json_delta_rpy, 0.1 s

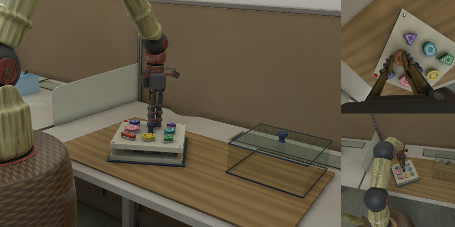R 615 239 95, -1 0 -100, -17 -98 0, 26. Base. Camera -144 -891 564, 57 76 -31, 81 -58 4

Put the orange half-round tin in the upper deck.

{"arm": {"position": {"x": -0.2, "y": 0.3, "z": -0.6}, "grip": 0.31}}
